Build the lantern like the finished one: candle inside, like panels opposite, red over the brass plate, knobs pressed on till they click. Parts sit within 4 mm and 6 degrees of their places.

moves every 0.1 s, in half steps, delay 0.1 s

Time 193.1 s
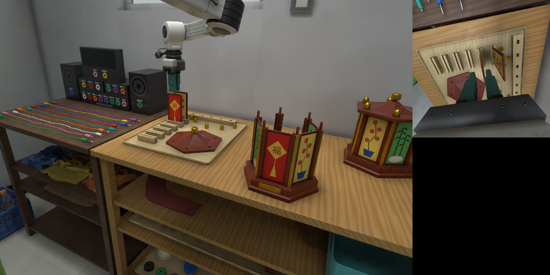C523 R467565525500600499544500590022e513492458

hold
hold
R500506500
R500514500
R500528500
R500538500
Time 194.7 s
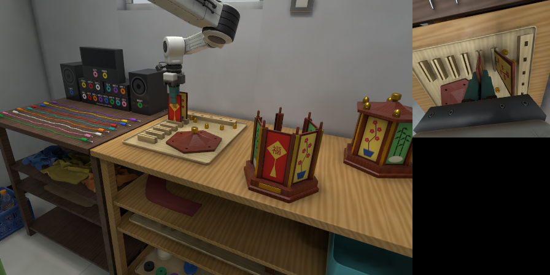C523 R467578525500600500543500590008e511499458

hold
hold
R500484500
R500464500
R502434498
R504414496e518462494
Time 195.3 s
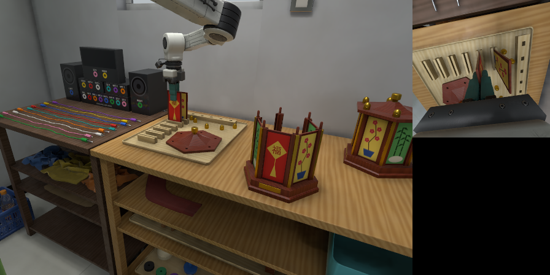C523 R467573525500600500543500590007e512497458

R516412486
R530424472
R552442454498502500500
R566456438
R576466430498502498500
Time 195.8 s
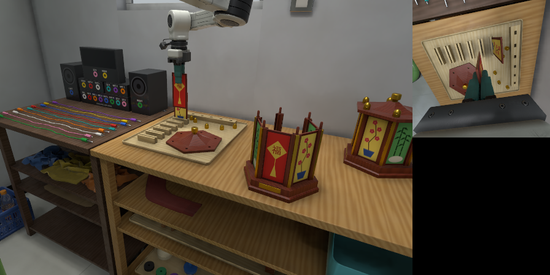C523 R476554518500600500544500590007e519486451

R578470428e533476404
R578470428498502498500e525478406
R578468428498504498500e521474402
R578468428e515468404
R578470428498502498500e509470406
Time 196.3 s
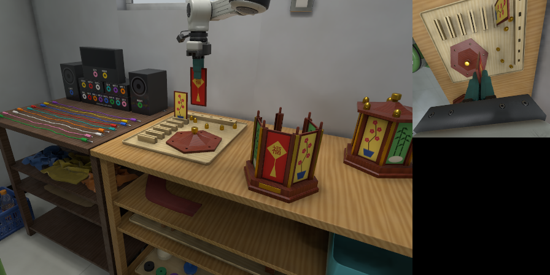C523 R496545499502600499546500589007e526479426

R578470430e503472408
R578468430498502498500e498474412
R578468428
R580470428498502498500
R578470428498502498500
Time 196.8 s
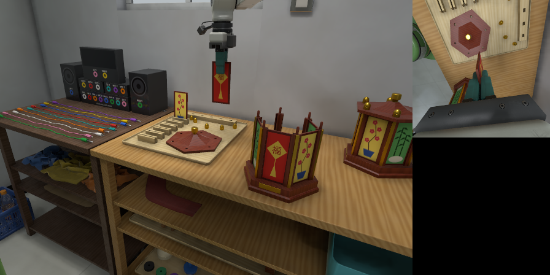C523 R516537479503600498547500588007e527472401

R578468428500502496500
R578468428500502498500
R578468430498502498500
R578470430498502498500
R578470428498502498500e478486446
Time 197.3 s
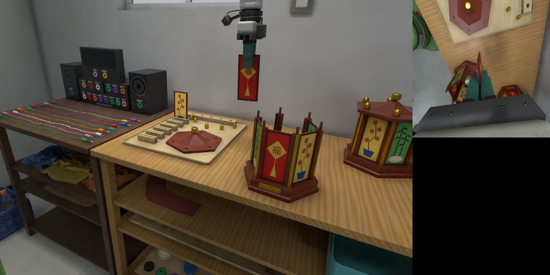C523 R537529460505600497549500587007e522464382

R580470428498502498500
R578470430498502498500
R576470430500502498500
R572474432500502496500
R560492446
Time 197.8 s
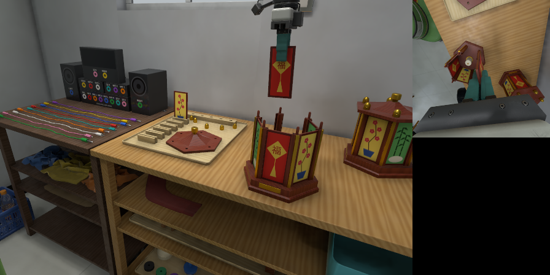C523 R557521441506600497550500586007e516460371

R542508462498502498500
R522520480
R508520492
R500514500
hold
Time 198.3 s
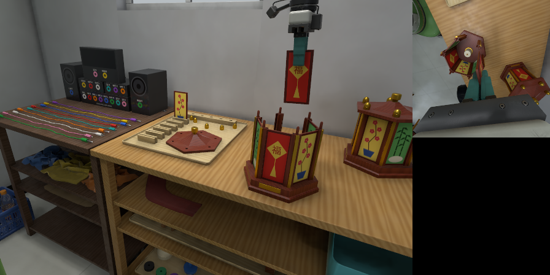C523 R565524434508600495551500586007e514461368

hold
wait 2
R500510500
R500520500
R500528502
R500530500
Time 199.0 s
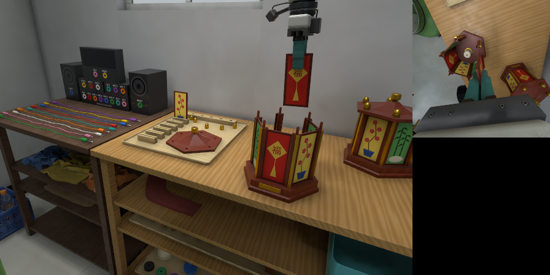C523 R565527434508600496551500586007e515462368

R500530500
R500524500
R498514502
R496508502
R496508502
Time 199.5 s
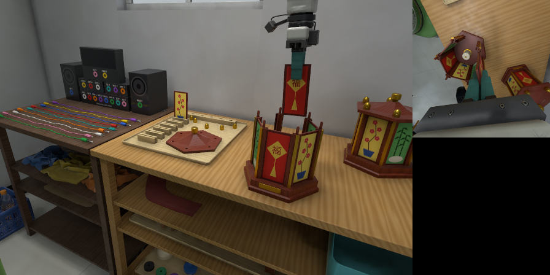C523 R565533434508600496551500586007e515466369

R500512500
R506516496504500506500
R512518492508500512500
R510520494506502510500
R504524498504500506500
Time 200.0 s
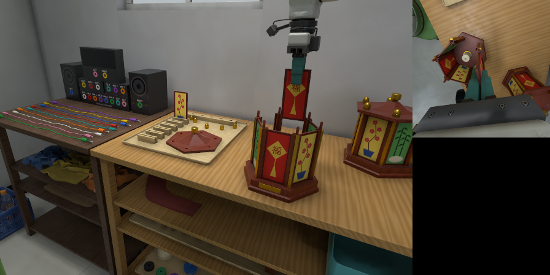C523 R566537434503600498551500586007e515469369

R502542498
R504560496502500502500
R502576498
R500584500e496552510
R500586500e496554514
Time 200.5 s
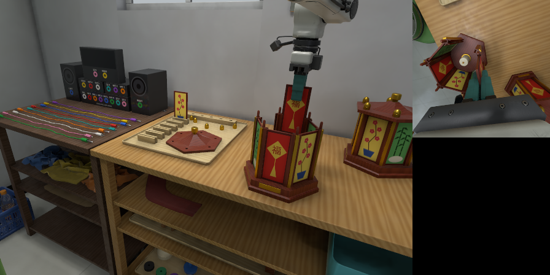C523 R567550433500600501552500586007e515476370

R500580500
R500566500
R500548500
R500528500
R498514500
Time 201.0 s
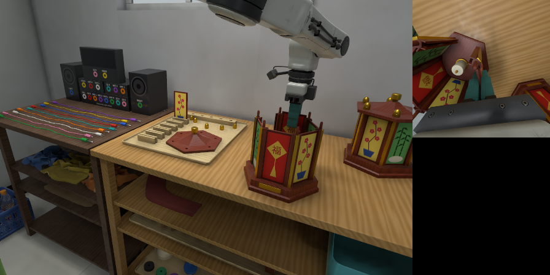C523 R567569433500600501551500586007e514488374

R500504500
R500502500
hold
hold
R500502500500500500515
R500500500
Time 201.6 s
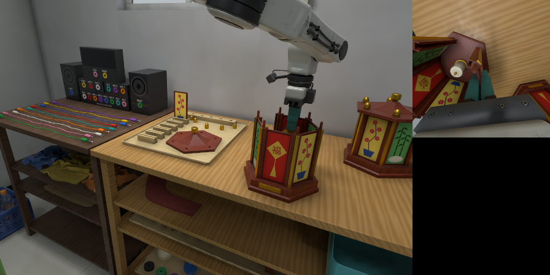C523 R567571433500600500552500586007e514488374

hold
hold
hold
hold
hold
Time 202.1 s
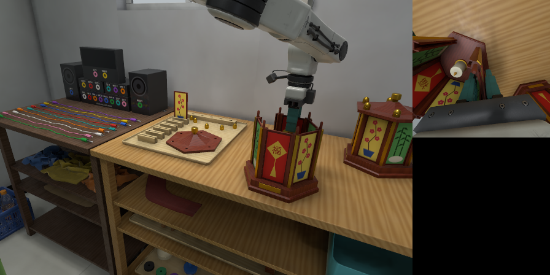C523 R567571433500600500552500586022e514488374

hold
R500484500
R500464500
R500436498
R498416500
R492410508
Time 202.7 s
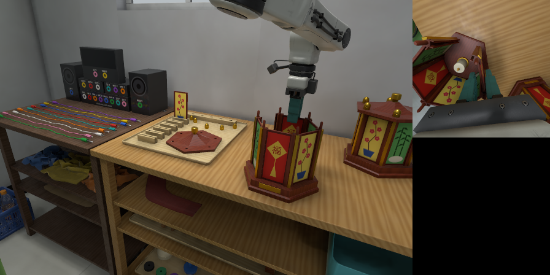C523 R567561433500600500551499586022e514484372

R482422518
R464452538e506482504
R448480556500498502500
R434502570
R428510576500498500500
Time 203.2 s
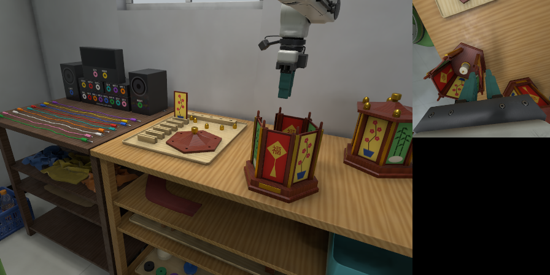C523 R558548442500600500551500586022e516476372

R426514578
R428514578500498500500
R428514578
R426514578500498500500e516524554
R426514578e516524560
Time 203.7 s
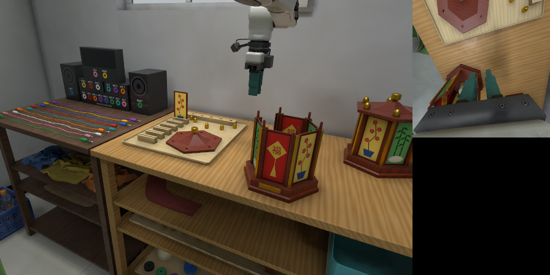C523 R539552463500600500550500587022e520479382

R426512578500498500500e516520566
R426512578500496502500
R426514578
R428514578
R426514578502498500500
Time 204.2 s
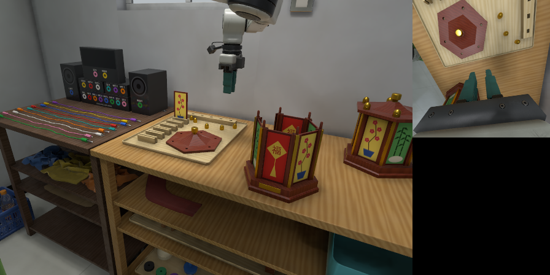C523 R520555484500600500548500588022e524484401

R426512578
R428512578500498500500e495522590
R428512578
R426514578500498500500
R428514578
